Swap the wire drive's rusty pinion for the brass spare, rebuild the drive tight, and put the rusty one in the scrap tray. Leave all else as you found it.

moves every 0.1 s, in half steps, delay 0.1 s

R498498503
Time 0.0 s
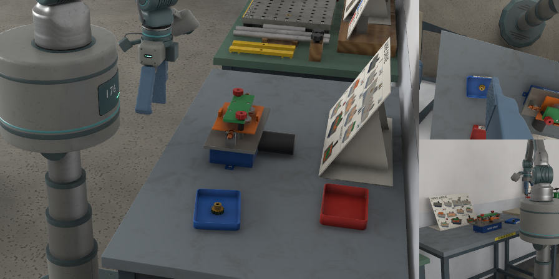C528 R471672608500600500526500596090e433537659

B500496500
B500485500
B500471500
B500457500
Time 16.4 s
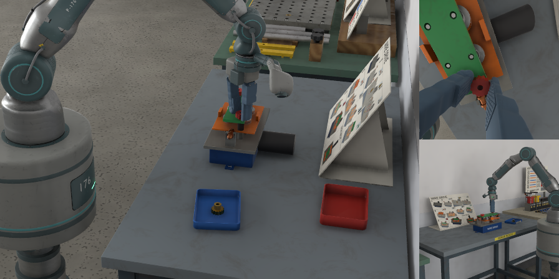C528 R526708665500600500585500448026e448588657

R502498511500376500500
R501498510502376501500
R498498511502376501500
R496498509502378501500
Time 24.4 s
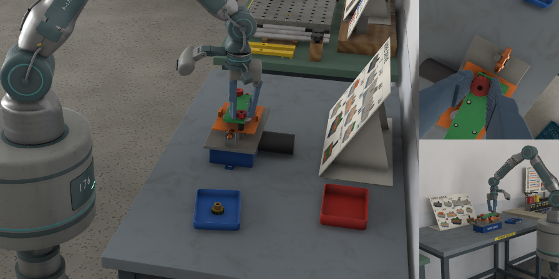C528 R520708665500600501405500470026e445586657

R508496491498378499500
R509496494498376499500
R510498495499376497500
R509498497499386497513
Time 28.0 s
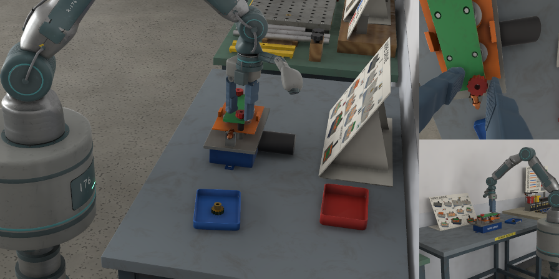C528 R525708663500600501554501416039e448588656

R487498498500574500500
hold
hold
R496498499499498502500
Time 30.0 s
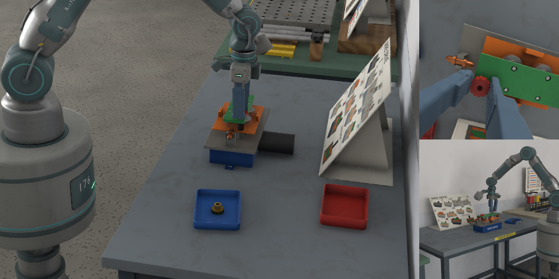C528 R522707669501600500502500600027e446587659

R492496495499376502500
R493496493500376500500
R494496491498376499500
R497496491498376499500
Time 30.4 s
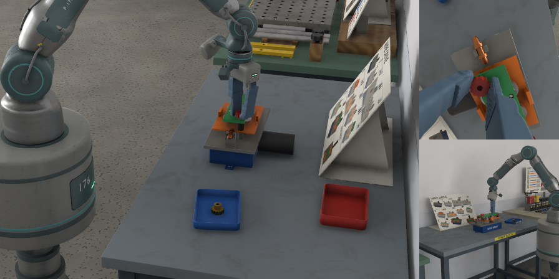C528 R520707668500600501423500564026e445586658

R499496490498376499500
R500496488498376499500
R504496491498376499500
R505496492498376499500
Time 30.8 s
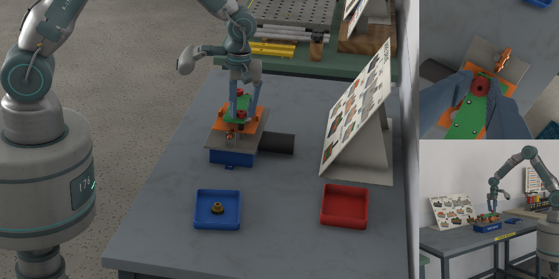C528 R520707664500600500405500470026e445585657

R507496493498376499500
R509496494498376499500
R509496497500376500500
R509496497501384498513
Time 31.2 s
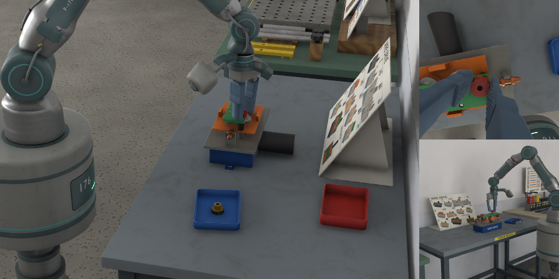C528 R522707663499600500453500412026e446586656

R504498501501426498500
R499498502499472497500
R499498502
hold
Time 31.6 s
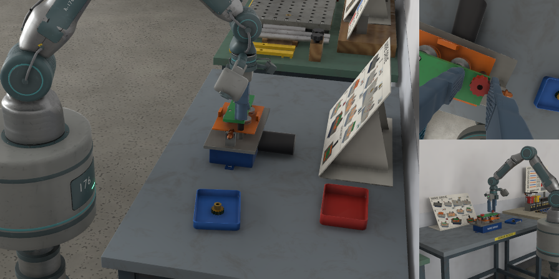C528 R522707663500600500485500401040e446586656

hold
R492498502500550500500
R484498502500600500500
R482496505500624500500
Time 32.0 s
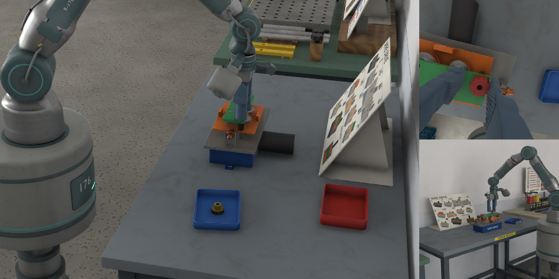C528 R521708663500600500453500412040e445586656

R485496509501626498500
R489498514500624500500
R490498515502624501500
R496496517502624501500
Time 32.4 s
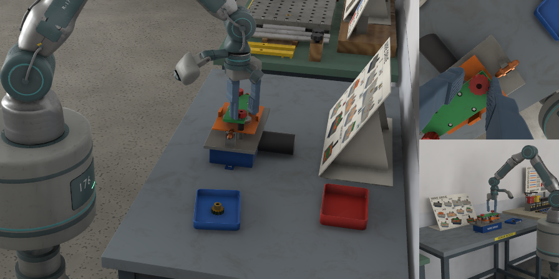C528 R519707665500600500402500481040e444585657

R499498516501624498500
R504498517500622500500
R506498513500622500500
R510496511501622498500
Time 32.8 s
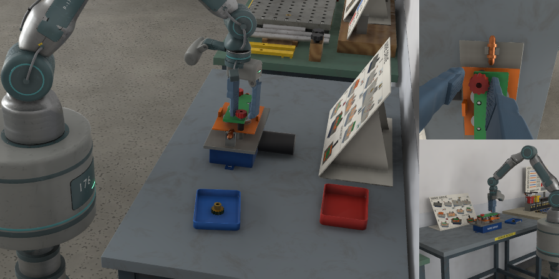C528 R520707669499600499431500573040e445586659

R513496509501624498500
R514496504501624498500
R513498502501624498500
R516498498501622498500
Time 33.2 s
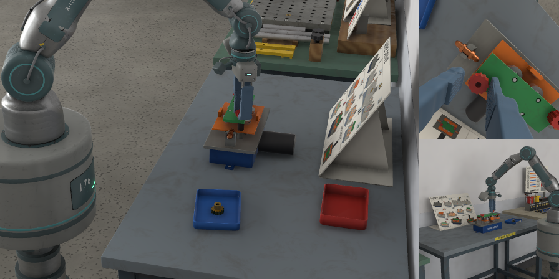C528 R523707670499600500503500600040e447587660

R515498495501622498500
R514498490499622497500
R509496487499624497500
R506496483498624499500
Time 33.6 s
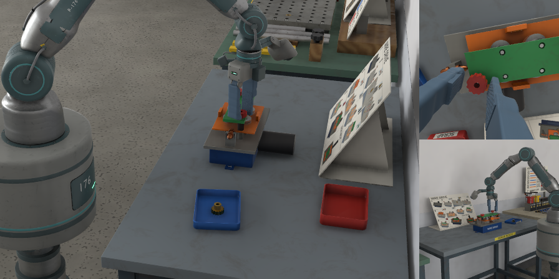C528 R527707668500600500586500552040e449589659

R504498483500624500500
R498498482500622500500
R491498485498614499460
R490496489498574499500
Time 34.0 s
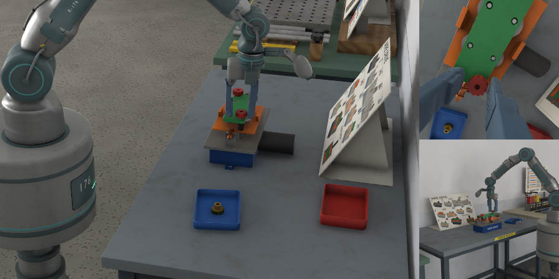C528 R527707665499600501598501478037e449589657

hold
hold
R498496499500498500500
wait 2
R499496504500450500500
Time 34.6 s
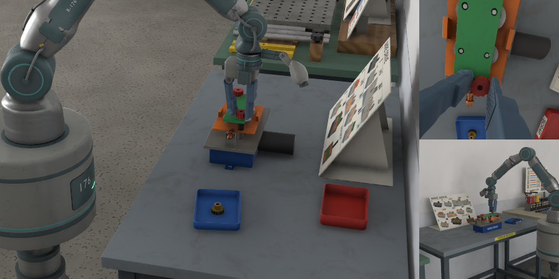C528 R526707665500600500594500466026e448588657

R501496510500400500500
R497496512500376500500
R495496511502376501500
R493496510502376501500
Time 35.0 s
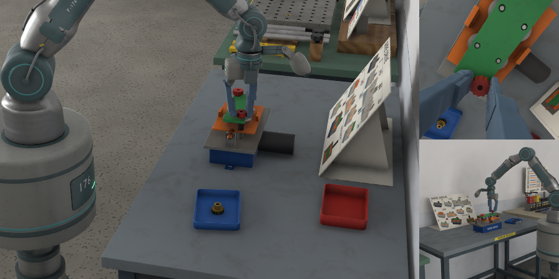C528 R526707667500600500595500532026e448588659

R492496509502376501500
R490496505502376501500
R488496504502376501500
R488496500499376502500
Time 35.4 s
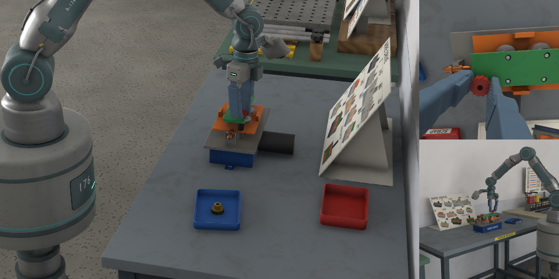C528 R524707669501600500535500594026e447587659

R489496498499374502500
R489496495499374502500
R490496493499376502500
R494496491500376500500
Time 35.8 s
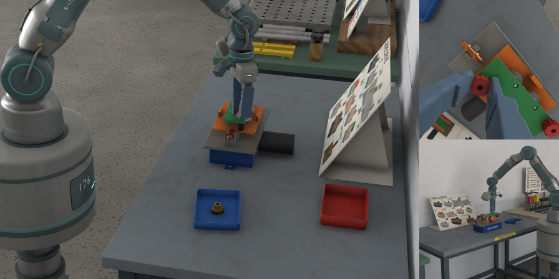C528 R521707669500600500449500586026e445586659

R495496490500376500500
R498496489500376500500
R499498487498376499500
R503498488498376499500
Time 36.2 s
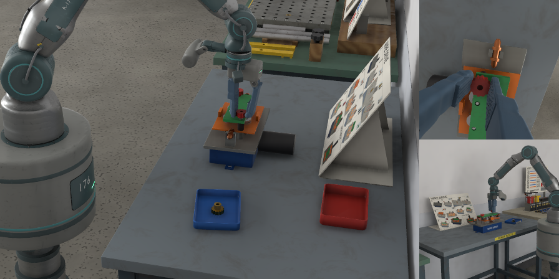C528 R520707666499600501401499514026e444585657

R505496489498376499500
R507496490500376500500
R508496491501376498500
R512496493499376497500
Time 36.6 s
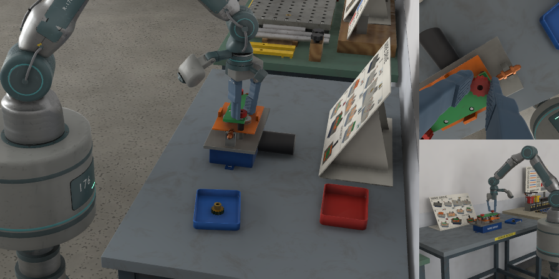C528 R521707663499600501435500424026e445586656

R510494495499384497500
R506492499498426499500
R502490501500472500500
hold
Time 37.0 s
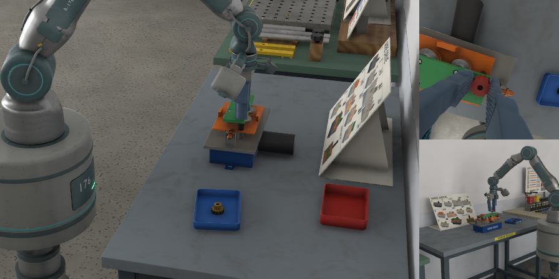C528 R523706663499600500484500401026e446586656

R497494498501500498500
hold
hold
hold
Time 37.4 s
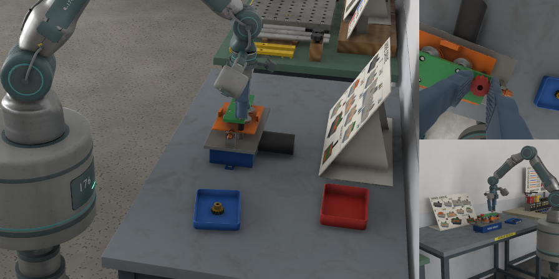C528 R523706663500600500484500401026e445586656

hold
hold
R495496497
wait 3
R487486494500512500500
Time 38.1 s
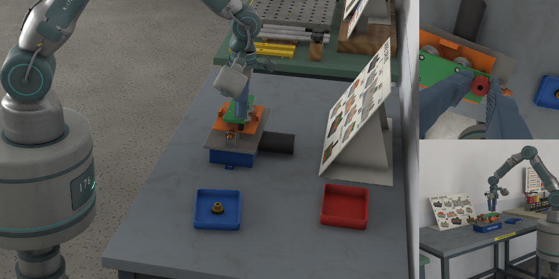C528 R522706663500600500484500401026e445586656

R474478488500530500500
R451484476500558500500
R436502466500582500500
R425514461500596500500
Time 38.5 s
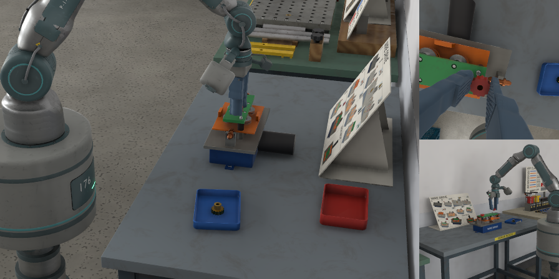C528 R514704658501600500448501414026e438581654

R421522460501600503500
R419534459501602503500
R422548459499600502500
R425562461499594502500
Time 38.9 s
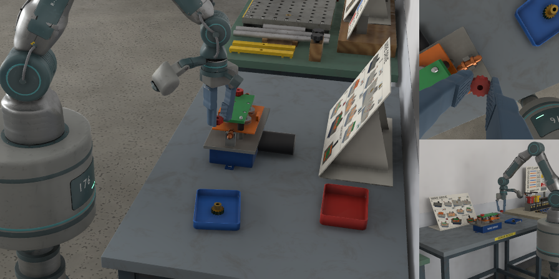C528 R500710651500600500407500462026e432578651

R429570466499590502500
R431576467500588500500
R434576466500584500500
R439572470500576500500
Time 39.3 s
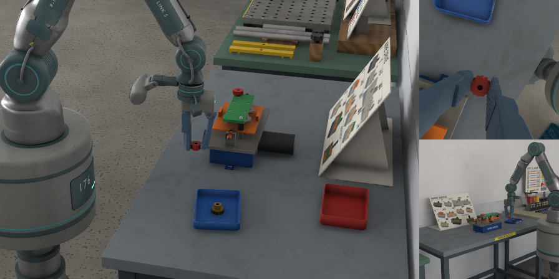C528 R484727643500600500406500533026e437581647

R449568476500564500500
R465558484500542500500
R481544492500520500500
R492522497
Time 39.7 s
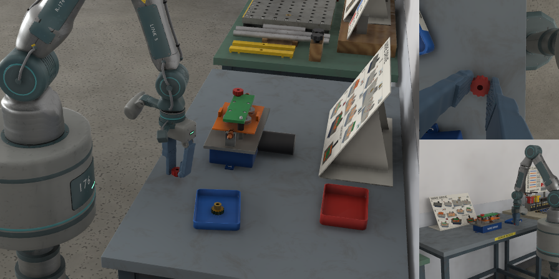C528 R477740639500600500422500562026e445586644

R497506501500502500500
hold
hold
R500498500500500500511
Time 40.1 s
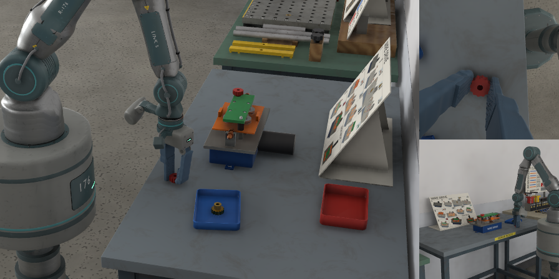C528 R477741639500600500422500563026e446587643

hold
hold
hold
hold
